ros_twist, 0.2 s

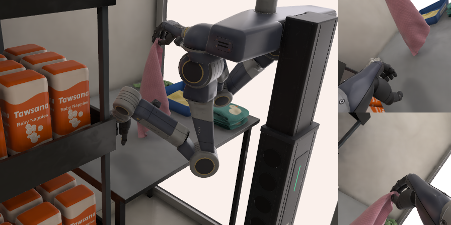R 445 30 1170, 71 1 -71, 70 2 71, 0, tips 16 45 122, 22 57 126, 4 55 125, -12 50 122, -27 52 109. L 341 286 902, 9 -5 -99, -90 43 -11, 44, tips 15 -17 124, 21 -76 125, 4 -76 125, -13 -77 122, -28 -78 110. Base. Camera -556 1014 1560, 61 -66 -44, -71 -70 6

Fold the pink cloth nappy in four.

right_twist: {linear: {x: 0.107, y: 0.007, z: -0.102}, angular: {x: 0.01, y: 0.09, z: -0.09}}
right_gripper: {position: 0.000}
right_thumb: {thumb_x: 0.000, thumb_y: 0.000, thumb_z: 0.000}
right_index: {index_x: 0.000, index_y: 0.000, index_z: 0.000}
right_middle: {middle_x: 0.000, middle_y: 0.000, middle_z: 0.000}
right_ring: {ring_x: 0.000, ring_y: 0.000, ring_z: 0.000}
right_little: {little_x: 0.000, little_y: 0.000, little_z: 0.000}
left_twist: {linear: {x: 0.000, y: 0.000, z: 0.000}, angular: {x: 0.00, y: 0.00, z: 0.00}}
left_gripper: {position: 0.044}
left_thumb: {thumb_x: 0.000, thumb_y: 0.000, thumb_z: 0.000}
left_index: {index_x: 0.000, index_y: 0.000, index_z: 0.000}
left_middle: {middle_x: 0.000, middle_y: 0.000, middle_z: 0.000}
left_ring: {ring_x: 0.000, ring_y: 0.000, ring_z: 0.000}
left_little: {little_x: 0.000, little_y: 0.000, little_z: 0.000}
cmd_vel: {linear: {x: 0.000, y: 0.000}, angular: {z: 0.00}}
